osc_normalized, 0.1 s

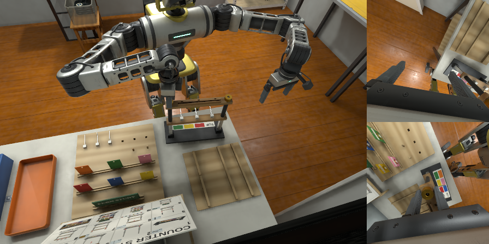R 327 -139 271, 0 0 -100, -91 41 0, 32. L 444 278 253, 0 0 -100, 0 -100 0, 110. Base. Camera 824 -310 898, -51 24 -83, 39 92 3

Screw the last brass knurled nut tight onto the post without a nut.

[0.000, 0.000, 0.000, 0.000, 0.000, -0.312, 0.61, 0.000, 0.000, 0.000, 0.000, 0.000, 0.000, -1.00, 0.000, 0.000, 0.000]
